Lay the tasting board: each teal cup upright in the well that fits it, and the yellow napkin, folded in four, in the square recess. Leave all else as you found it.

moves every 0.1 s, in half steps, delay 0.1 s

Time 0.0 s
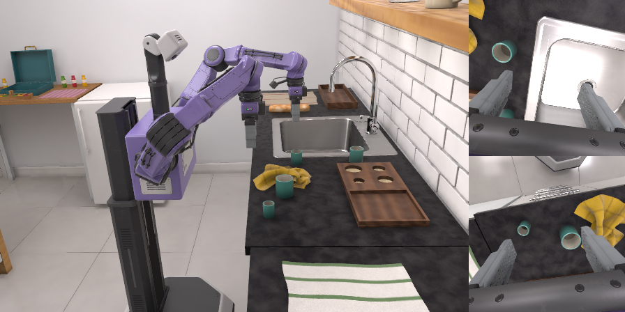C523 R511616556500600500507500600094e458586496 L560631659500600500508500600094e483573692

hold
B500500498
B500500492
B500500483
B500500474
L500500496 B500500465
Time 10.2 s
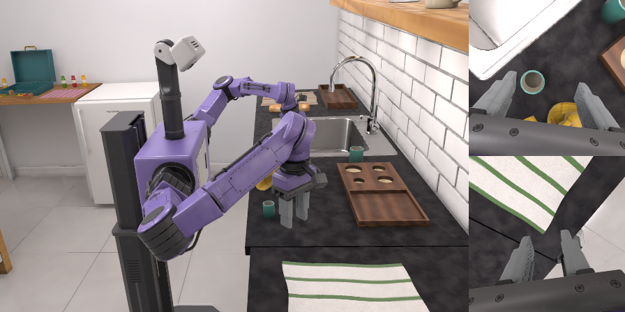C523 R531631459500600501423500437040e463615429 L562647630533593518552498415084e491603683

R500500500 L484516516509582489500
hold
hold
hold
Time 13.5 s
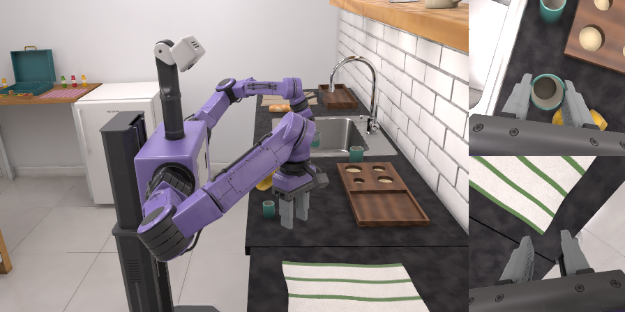C523 R532631459500600500424500435040e463615429 L578642623543590502504500400043e495605681

L644502416500518498500e603486396
L644502416500518498500e600500388
L646502418500518496500
L623502430500516496500
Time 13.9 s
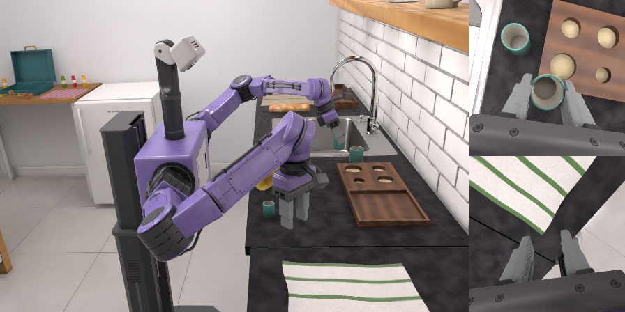C523 R531631459500600500424500435040e463615429 L599642611543590498495500400043e511600666

L583502453
hold
hold
hold
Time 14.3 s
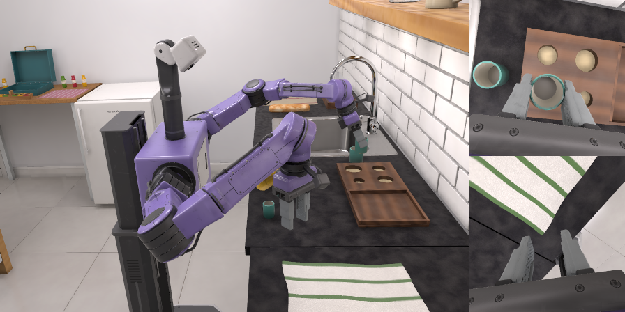C523 R532632459500600500424500435040e463615429 L614642602543590495488500401043e521602652

hold
hold
L530516497
L560532495
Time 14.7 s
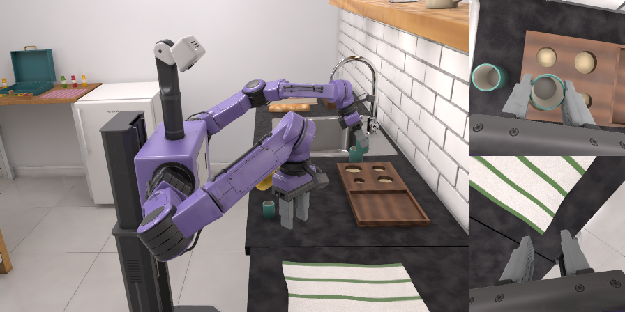C523 R532631459500600500424500435040e463615429 L615642602544590495488500401043e521602651

L584550493
L592560492
L572570492
L548574495
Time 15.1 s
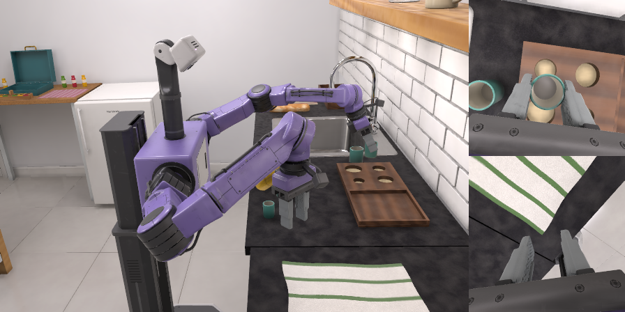C523 R532631459500600500424500435040e463615429 L624648601543590495488500401043e526606643

L524564499
L510550501
L504540502e505522506
L500532500
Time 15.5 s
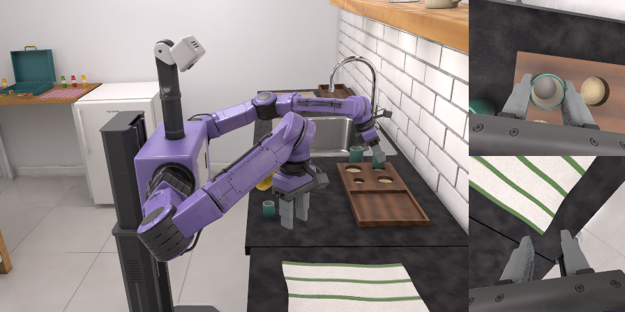C523 R531631459500600500424500435040e463615429 L630658601544590495488500401043e529612637

L500524500
hold
hold
hold
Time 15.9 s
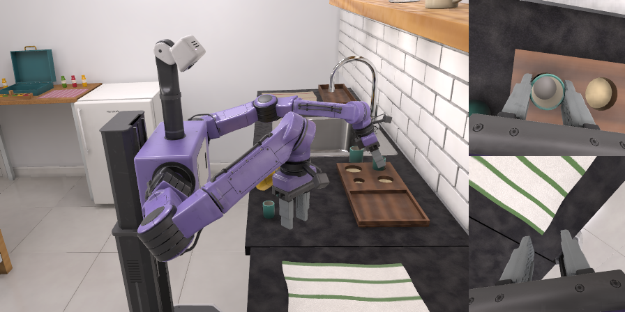C523 R532631459500600500424500435040e463615429 L630662601544590495488500401043e530614638

hold
L500500500500500500517
hold
hold
hold
